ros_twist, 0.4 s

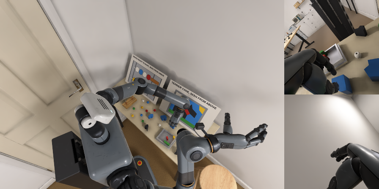R 560 -207 673, 89 44 -13, 46 -86 23, 96, tips 17 -13 122, 29 106 123, 6 107 125, -18 107 121. L 507 137 64, -1 -2 -100, 85 53 -2, 7, tips 17 -30 123, 25 -63 125, 6 -44 74, -13 -41 66. Base. Camera 157 -317 1249, 17 56 -81, 91 -40 -9

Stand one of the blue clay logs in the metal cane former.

right_twist: {linear: {x: 0.000, y: 0.000, z: 0.000}, angular: {x: 0.00, y: 0.00, z: 0.00}}
right_gripper: {position: 0.096}
right_thumb: {thumb_x: 0.000, thumb_y: 0.000, thumb_z: 0.000}
right_index: {index_x: 0.000, index_y: 0.000, index_z: 0.000}
right_middle: {middle_x: 0.000, middle_y: 0.000, middle_z: 0.000}
right_ring: {ring_x: 0.000, ring_y: 0.000, ring_z: 0.000}
left_twist: {linear: {x: 0.003, y: 0.002, z: -0.008}, angular: {x: 0.02, y: 0.01, z: 0.01}}
left_gripper: {position: 0.007}
left_thumb: {thumb_x: 0.000, thumb_y: 0.000, thumb_z: 0.000}
left_index: {index_x: 0.000, index_y: 0.000, index_z: 0.000}
left_middle: {middle_x: 0.000, middle_y: 0.000, middle_z: 0.000}
left_ring: {ring_x: 0.000, ring_y: 0.000, ring_z: 0.000}
cmd_vel: {linear: {x: 0.000, y: 0.000}, angular: {z: 0.000}}
